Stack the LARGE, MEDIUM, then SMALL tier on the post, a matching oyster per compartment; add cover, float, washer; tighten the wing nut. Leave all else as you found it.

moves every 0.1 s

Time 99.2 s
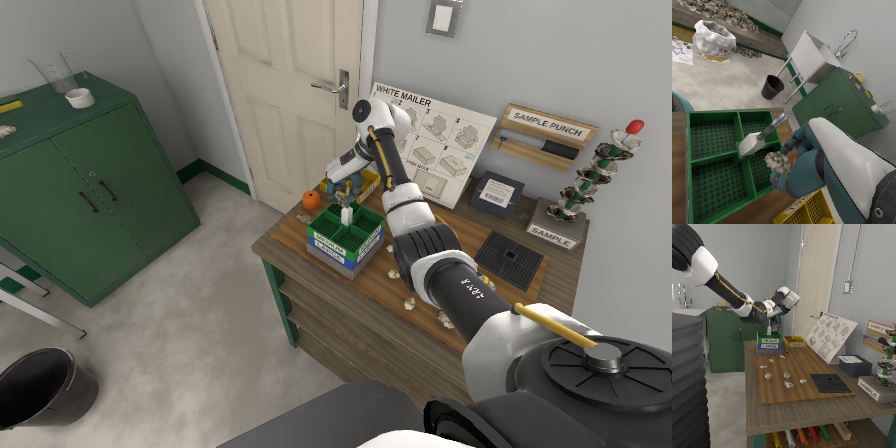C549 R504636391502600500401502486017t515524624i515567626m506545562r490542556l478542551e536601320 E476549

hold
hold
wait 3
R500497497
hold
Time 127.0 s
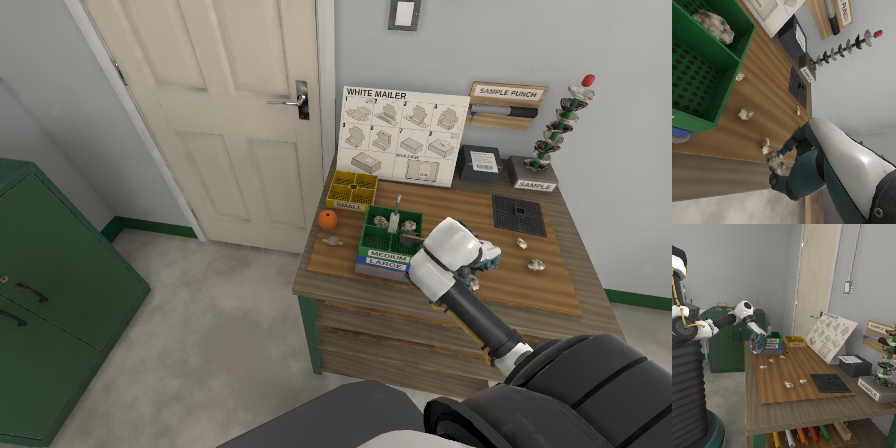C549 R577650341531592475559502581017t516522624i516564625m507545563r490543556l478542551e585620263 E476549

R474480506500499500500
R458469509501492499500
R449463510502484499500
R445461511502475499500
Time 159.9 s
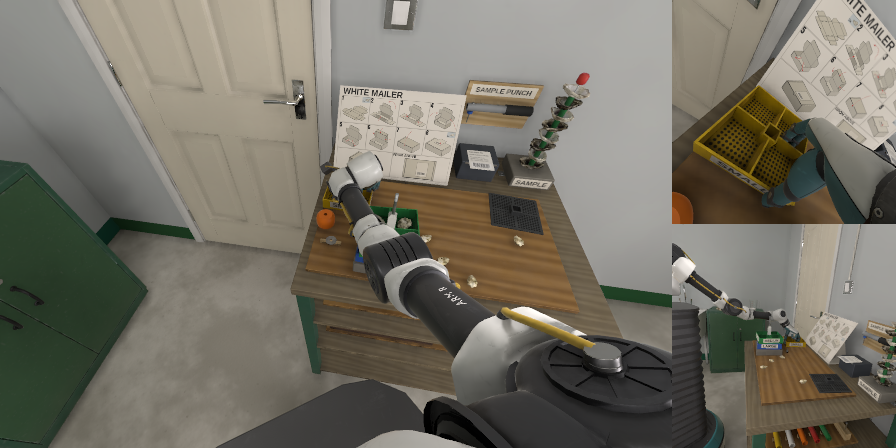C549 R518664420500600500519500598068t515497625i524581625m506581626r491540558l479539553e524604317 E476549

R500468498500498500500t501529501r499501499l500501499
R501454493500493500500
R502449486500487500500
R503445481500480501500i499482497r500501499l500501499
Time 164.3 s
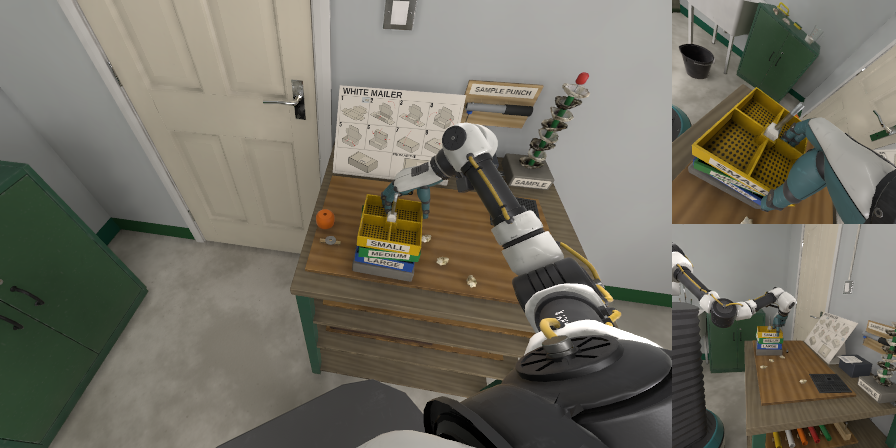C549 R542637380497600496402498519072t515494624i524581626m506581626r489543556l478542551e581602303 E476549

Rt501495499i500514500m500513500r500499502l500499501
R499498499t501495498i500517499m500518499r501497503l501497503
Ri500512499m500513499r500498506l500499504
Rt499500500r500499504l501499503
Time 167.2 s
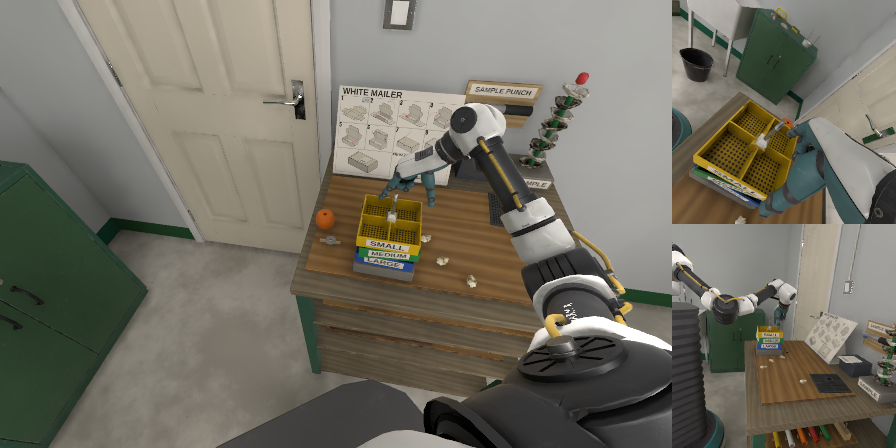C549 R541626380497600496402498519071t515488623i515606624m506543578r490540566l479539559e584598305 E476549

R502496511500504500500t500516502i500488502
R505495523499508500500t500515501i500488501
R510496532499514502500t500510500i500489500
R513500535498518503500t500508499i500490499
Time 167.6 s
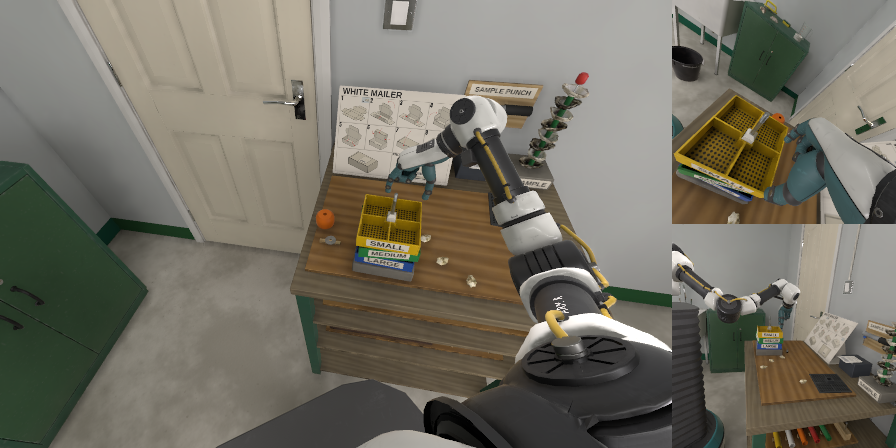C549 R543625388496600495404497528048t515504625i515592625m506544574r490540566l479539559e579598310 E476549

R517507529498520503500t500504500i500495501
R519512521498521503500t501515499i501485500m500500498r500500498l500501498
R522519510498522503500t500504500i500495500m500499500r500500501l500501500
R524525501498525502500t501514499i501486499m500500498r500500499l500500499
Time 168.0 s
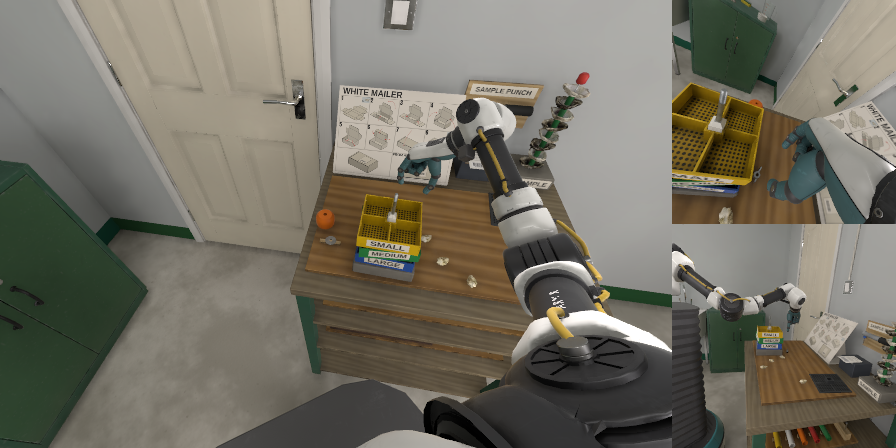C549 R550630396490599494415495553030t515516624i516579626m506544573r490540565l479539558e579597310 E476549

R524531492496528501500t499494500i499505500m500500501r500500501l500500501
R524535484495530501500t500494500
R523538478494530501500r500500501
R523540473494530501500t500496500
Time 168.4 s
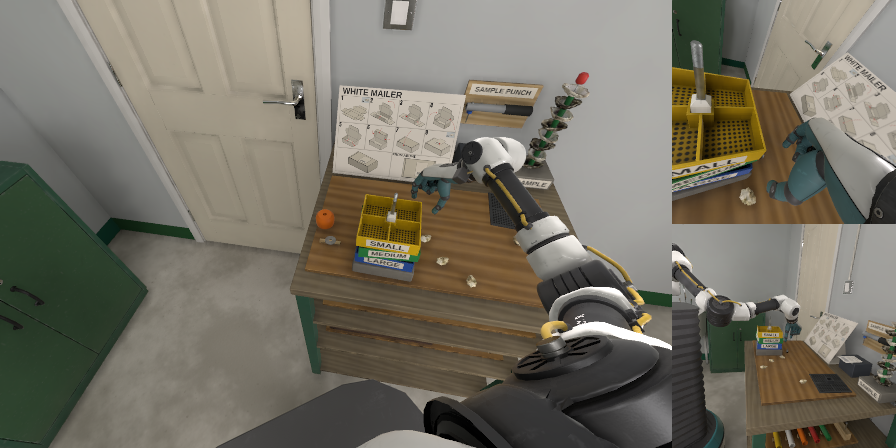C549 R560644392485599492441498581037t515511624i515583626m506543574r490540566l478539559e590599298 E476549

R520536474495524501500
R516528479497517502500
R509515488498509501500
R503506494
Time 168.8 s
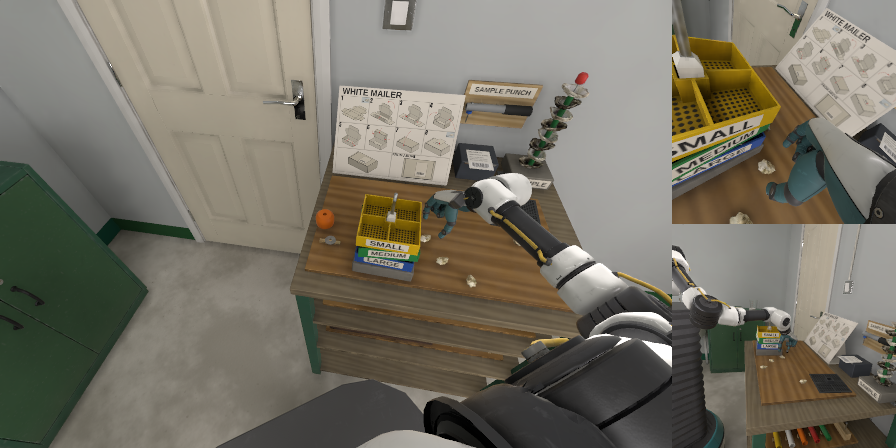C549 R566655385481598491463501593039t515510624i515583626m506543574r490540566l478539559e598598288 E476549

hold
hold
hold
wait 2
R499499500
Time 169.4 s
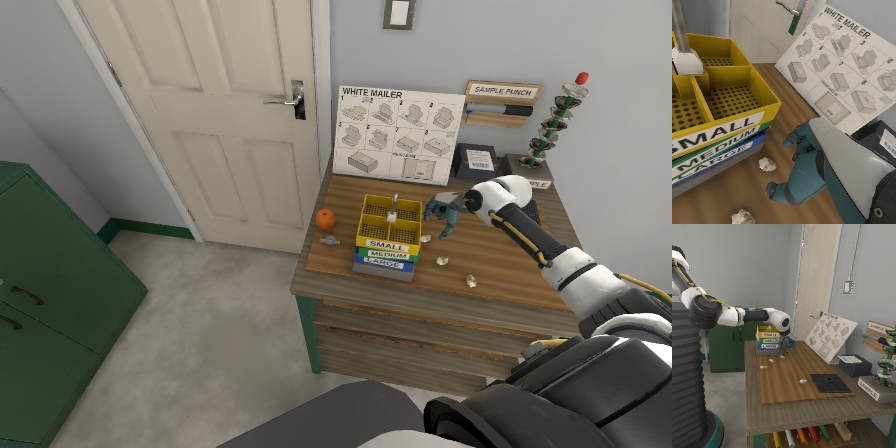C549 R566656384481598491464502593039t515510624i515583626m506543574r490540566l478539559e598598287 E476549

hold
hold
hold
R495505500t500506500i500496500
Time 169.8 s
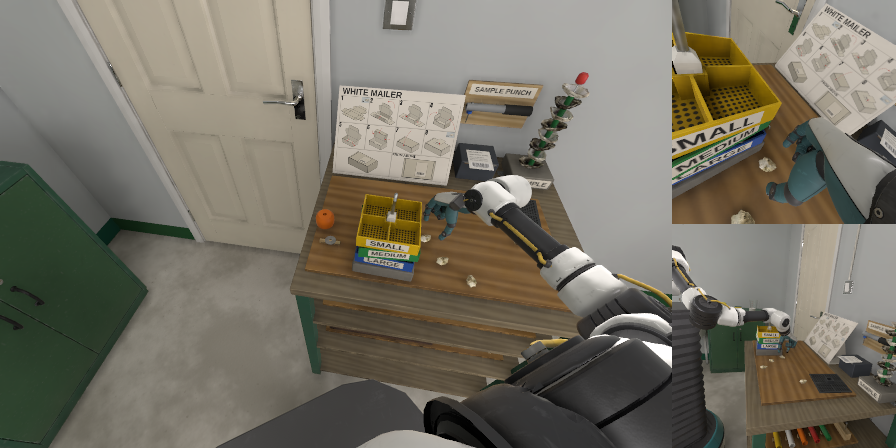C549 R566656384481598491464502593039t515510624i515583626m506543574r490540566l478539559e598599288 E476549

R492511500500501500500
R491518499i500496500
R493520499500501500500t500504500i500495500
R496520499t500503500i500495500
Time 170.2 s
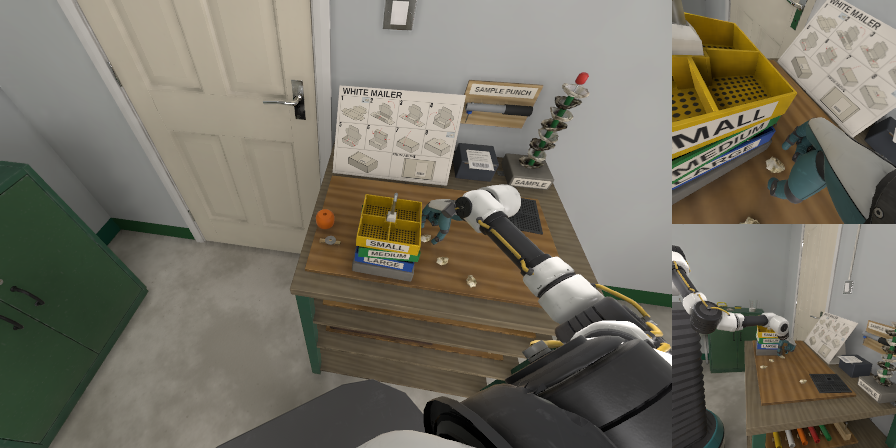C549 R564663384481598491465502594029t515516624i515578626m506543574r490540566l478539559e593604287 E476549

R498516500t500503500i500494500
R500509500t500504500i500494500
Rt500504500i500493500
Rt500504500i500493500
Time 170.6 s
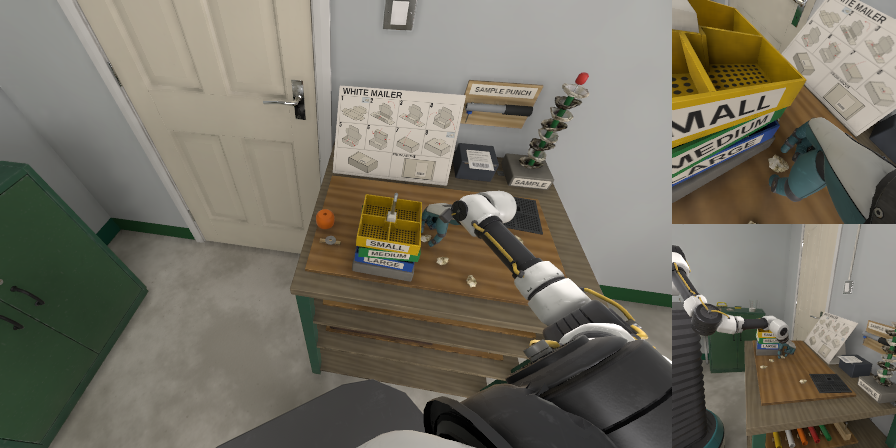C549 R564667385481598491465502594022t515520624i515572626m506543574r490540566l478539559e590607288 E476549

Rt500504500i500493499
Rt500504500i500492499
Rt500504500i500493500
Rt500504500i500495500
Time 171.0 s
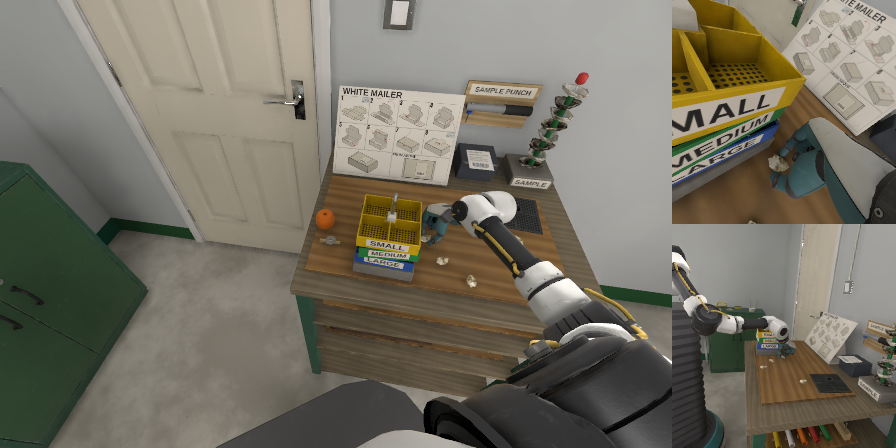C549 R564667385481598491465502594014t515525624i515565626m506543574r490540566l478539559e590607288 E476549

Rt500505500i501494500
Rt500505500i501493500
Rt500501500i500497500
Rt500504499i501494498m500500499r500500499
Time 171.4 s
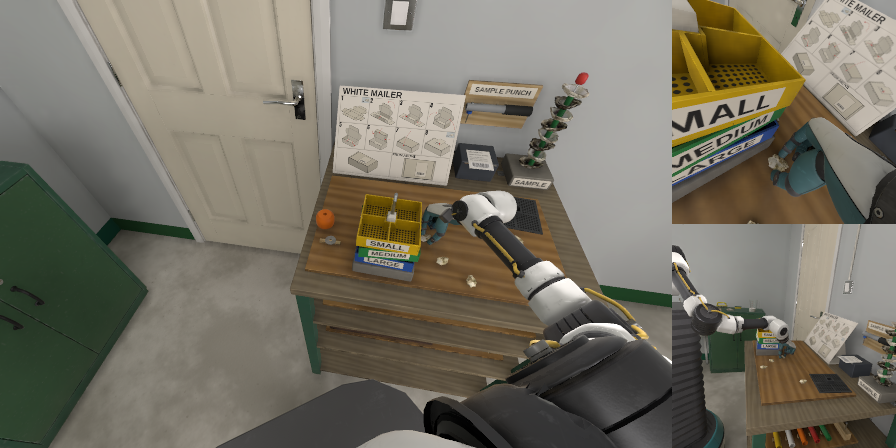C549 R564667385481598491465502594011t515527625i515562627m506543574r490540566l478539559e590607288 E476549

R499500498t500507498i501492497m500500497r500500497l501500497
Rt500510498i501491497
Rm500500497r500500497
Rt501508498m500500497r500500497l500500498
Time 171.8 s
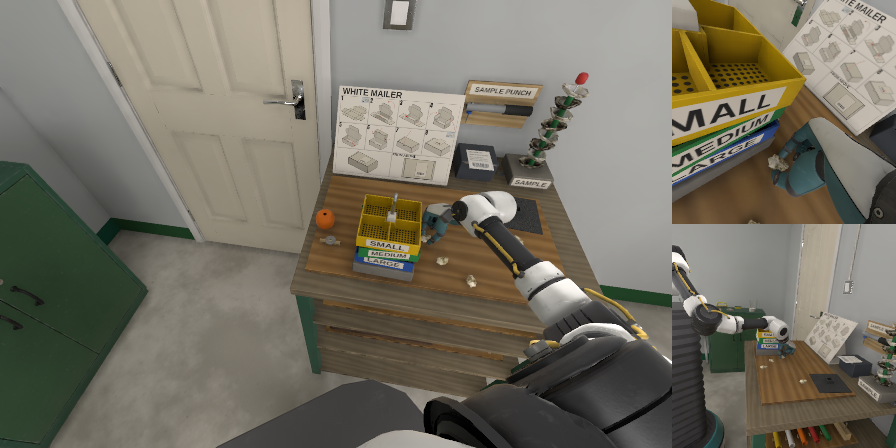C549 R564667385481598491465502594010t515528625i515561626m506544571r490540563l479539556e590607288 E476549

R499492499t501508498m500500497l500500498
R500480499
R502462501t501507498i501493498m500500497r500501498l500501498
R506447502498499499500t501506499i501494499
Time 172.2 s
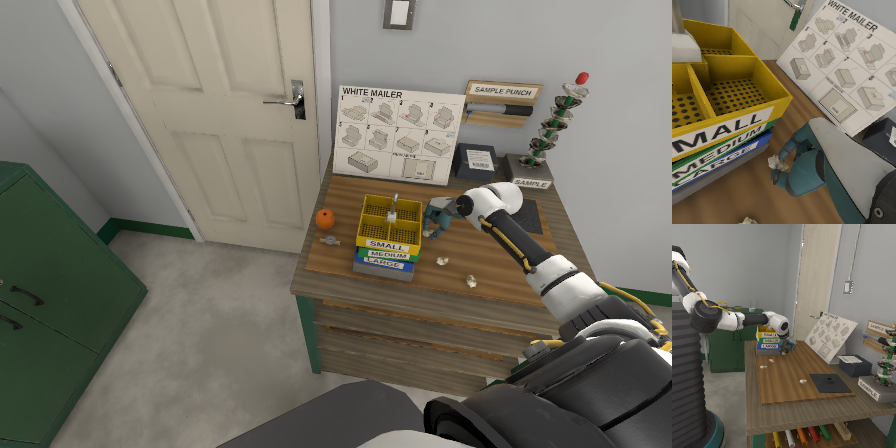C549 R564658385481598491465502594010t515528624i515561626m506544567r490540560l479540554e594603287 E476549

R508438504496498498500t500506499m500500499r500502499l500501500
R510435505493497497500
R509434507492495497500m500500501r500501501
R509433508493494497500
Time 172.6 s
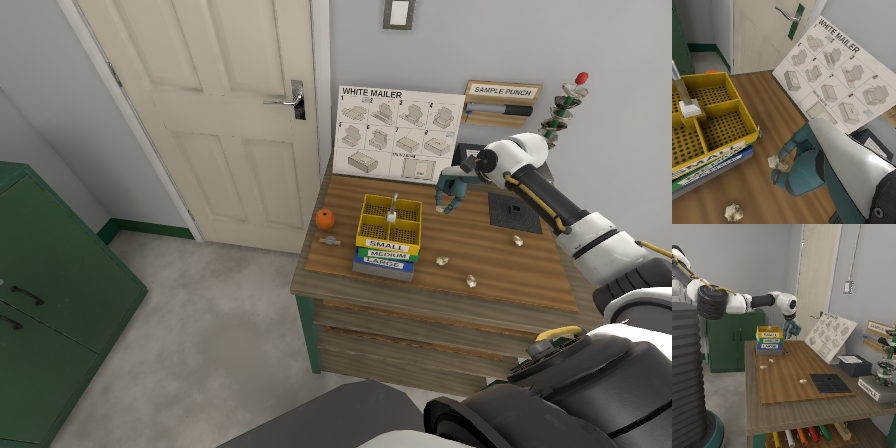C549 R568634387486597482461511591010t515528625i515561626m506544567r490542560l478541554e600589294 E476549

R505438511495494498500
R500446514497495499500
R490464518499495500500
R480485521501495500500
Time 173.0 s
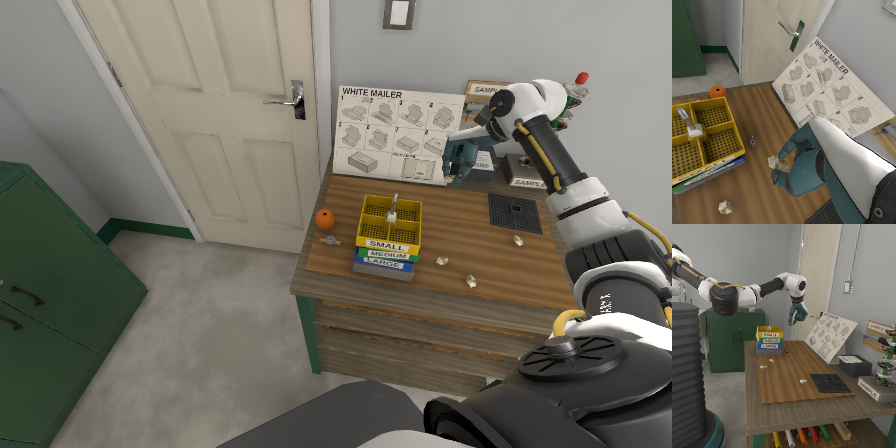C549 R568617393488597478455514588010t515528625i515561626m507544567r490542560l478541555e594587304 E476549

R472497516502495501500
R468498504503496501500
R470493487504496502500
R471491470505496503500
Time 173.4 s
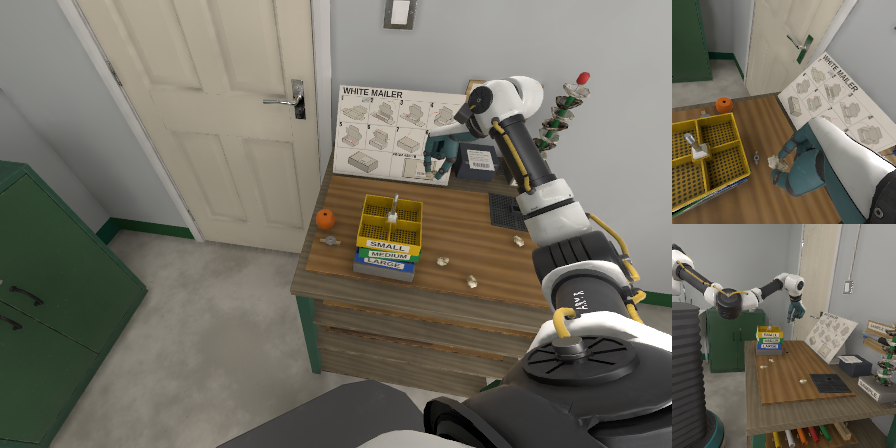C549 R557616393487597481450510586010t515528625i515561626m507544567r490542560l478541555e586592308 E476549

R473500462506496503500
R471517462505497503500
R472530470504497503500
R476532480502498503500t501507499i501492498
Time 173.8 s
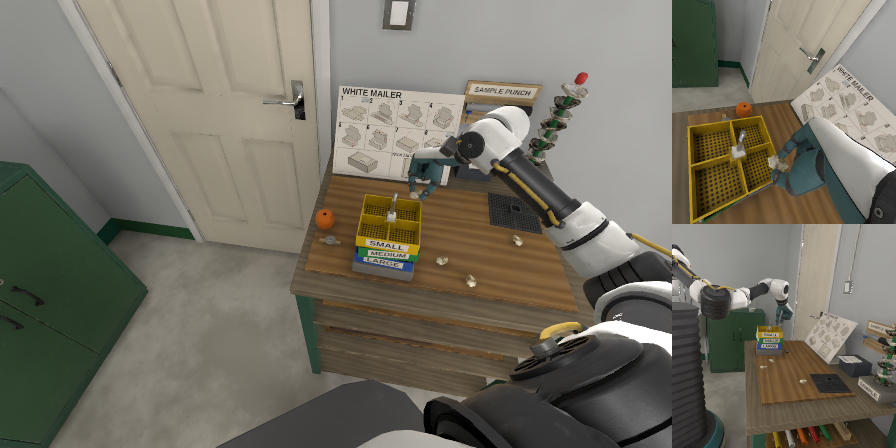C549 R546623382485598487446503584010t515528625i515561626m507544567r490542560l478541555e598589297 E476549

R484524489t501506499i501493498
R491513495
hold
hold
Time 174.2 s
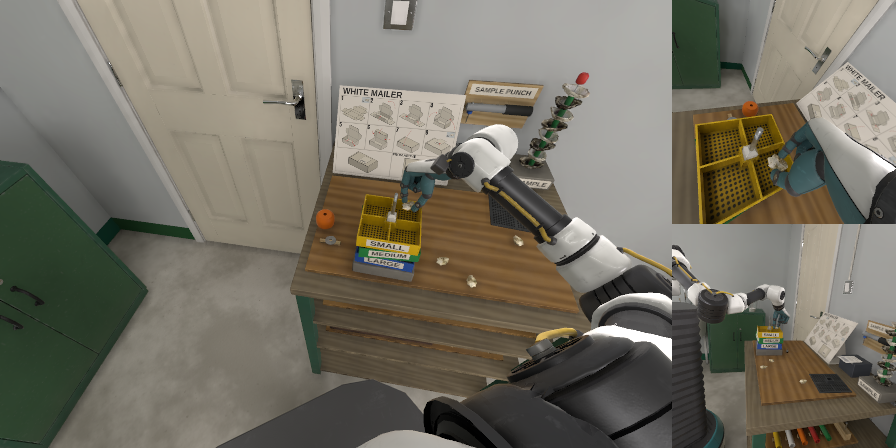C549 R544628379484598487445502584010t516528625i516561626m507544568r490542560l478541555e598593293 E476549

hold
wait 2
R498504498
R496509497
R496513496
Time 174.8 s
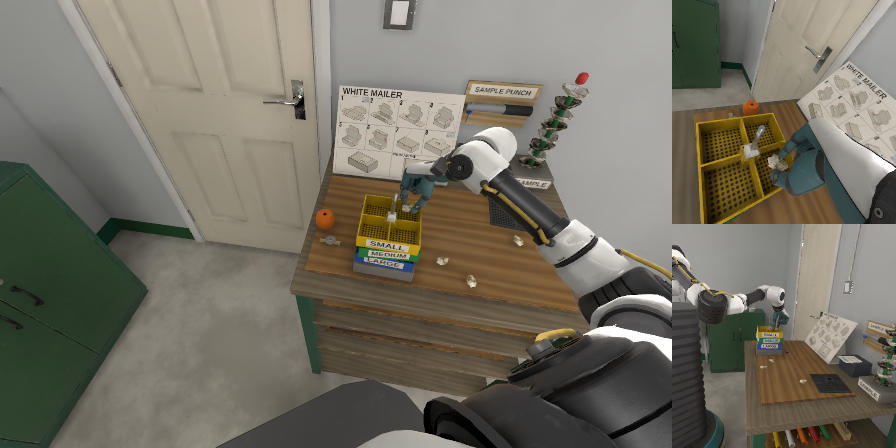C549 R543629379483598487445502584010t516528625i516561626m507544568r490542560l478541555e598594293 E476549

R497514498
R498515498
R498515499
R499513499
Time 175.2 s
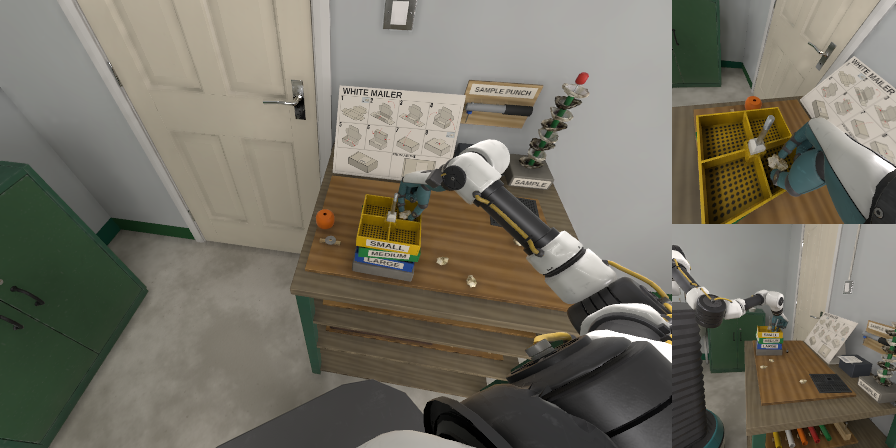C549 R543635378483598487445502584010t516528625i516561626m507544568r490542560l478541555e595599291 E476549

R499510499
R499505499
hold
hold
